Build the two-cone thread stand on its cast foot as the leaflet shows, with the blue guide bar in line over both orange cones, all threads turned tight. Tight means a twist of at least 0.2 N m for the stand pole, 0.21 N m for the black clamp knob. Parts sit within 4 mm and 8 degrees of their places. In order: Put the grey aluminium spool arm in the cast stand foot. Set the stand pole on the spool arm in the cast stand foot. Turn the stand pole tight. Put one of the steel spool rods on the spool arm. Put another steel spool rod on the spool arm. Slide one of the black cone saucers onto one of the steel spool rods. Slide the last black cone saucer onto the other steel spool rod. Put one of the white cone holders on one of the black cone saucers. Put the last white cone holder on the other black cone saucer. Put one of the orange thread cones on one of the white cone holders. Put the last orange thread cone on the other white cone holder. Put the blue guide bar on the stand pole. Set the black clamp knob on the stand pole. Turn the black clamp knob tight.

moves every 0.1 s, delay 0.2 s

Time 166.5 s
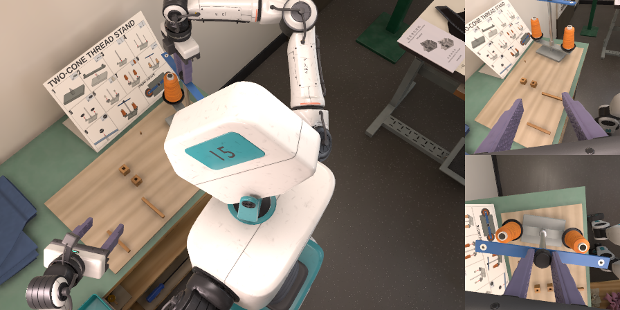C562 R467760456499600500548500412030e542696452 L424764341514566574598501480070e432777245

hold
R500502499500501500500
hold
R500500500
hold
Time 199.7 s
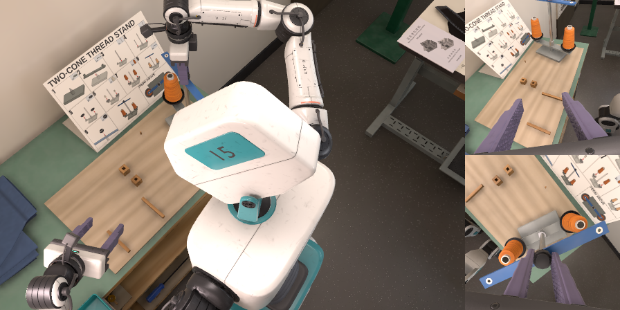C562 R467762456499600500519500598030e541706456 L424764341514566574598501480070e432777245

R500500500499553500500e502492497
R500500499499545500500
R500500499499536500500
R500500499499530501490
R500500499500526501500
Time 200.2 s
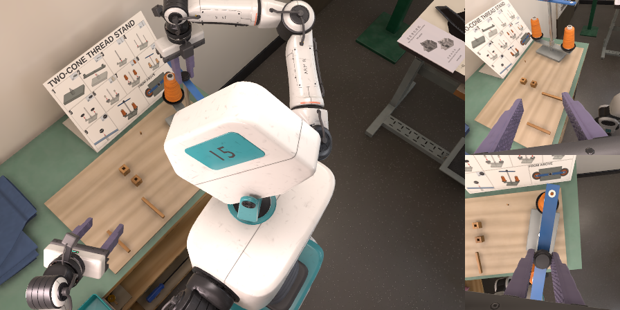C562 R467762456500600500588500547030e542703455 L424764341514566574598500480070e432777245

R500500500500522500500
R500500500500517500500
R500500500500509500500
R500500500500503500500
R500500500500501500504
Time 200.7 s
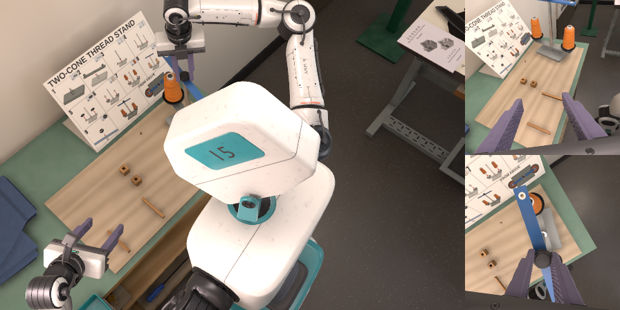C562 R467762456499600500599500513028e542702455 L424764341514566574598500480070e432777245

hold
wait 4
R500500500499510500500
R500500500499518500500
R500500500500517500500
R500500500500513500500
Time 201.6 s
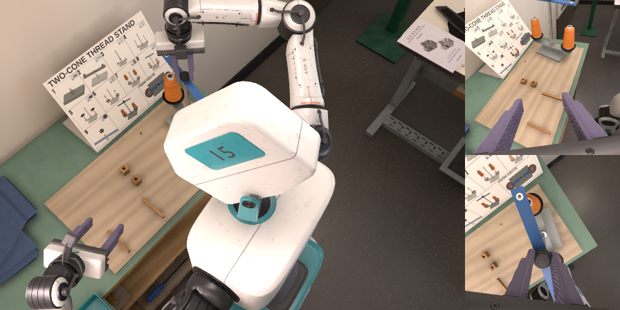C562 R467762456500600500600500507028e542702455 L424764341514566574598500480070e432777245

R500500500500508500500
hold
hold
R500500500500501500520
hold
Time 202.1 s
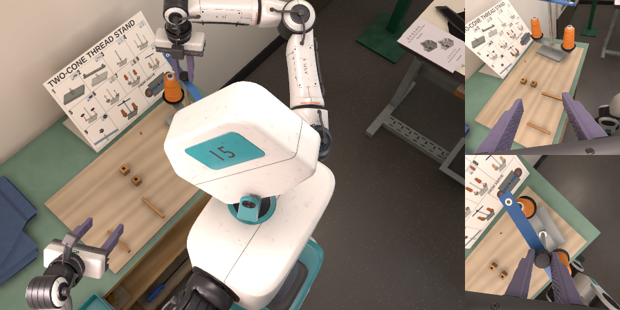C562 R467762456500600500599500488028e542702454 L424764341514566574598500480070e432777245

hold
hold
hold
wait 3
R500490501500500501500
R501479500501500502500
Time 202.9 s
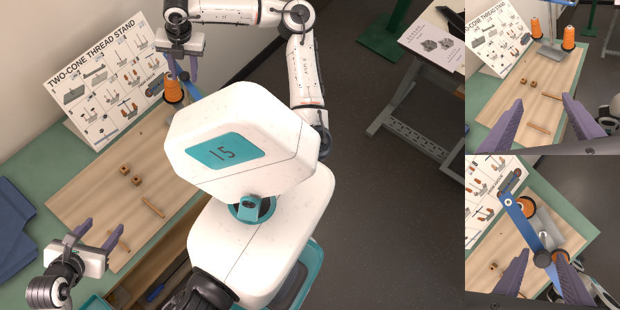C562 R467762456500600500599500488048e542702454 L424764341514566574598500480070e432777245

R503472497504500504500e511488495
R508471493507500507500
R518479484508500509500
R528490476509500510500
R531496474509500510500
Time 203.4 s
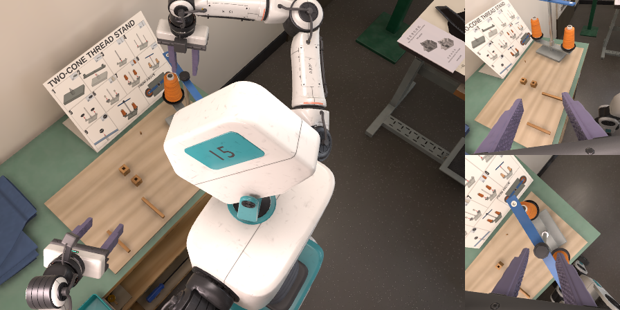C562 R469750453491599507599510488048e552698453 L424765341515566574598500480070e432777245

R529497474508500509500
R526497476507500508500
R523497480506500507500
R520498483504500506500
R517498486503500504500
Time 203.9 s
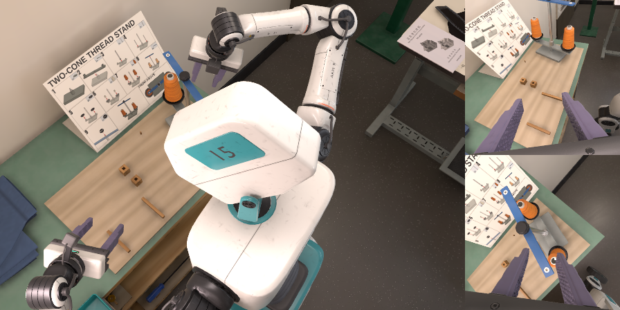C562 R484747441474594522595529491048e568704453 L424764341515566574598500480070e432777245

R510499492502500502500
hold
hold
hold
hold
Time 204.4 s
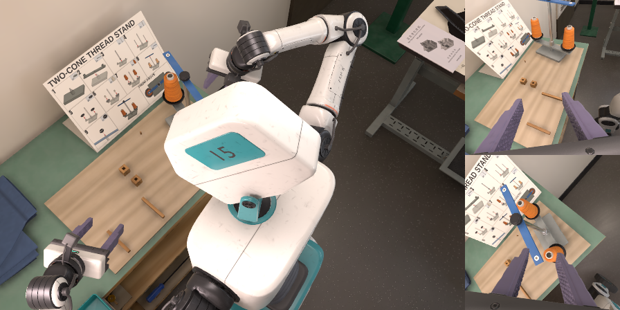C562 R491746435467590528593537493048e575708453 L424764341514566574598500480070e432777245

hold
hold
hold
hold
hold
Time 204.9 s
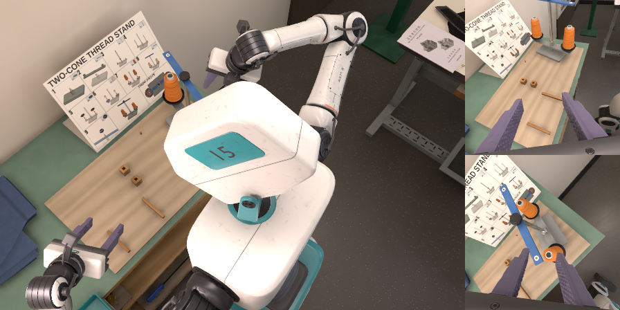C562 R491746435467590528593536493048e575708453 L424764341514566574598501480070e432777245

hold
hold
hold
hold
hold
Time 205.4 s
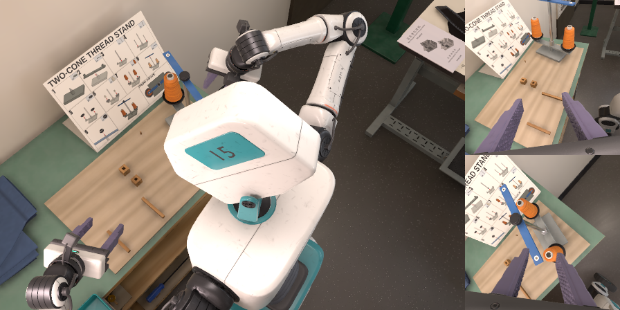C562 R491746435467590528593536493048e575708453 L424764341514566574598501480070e432777245

done
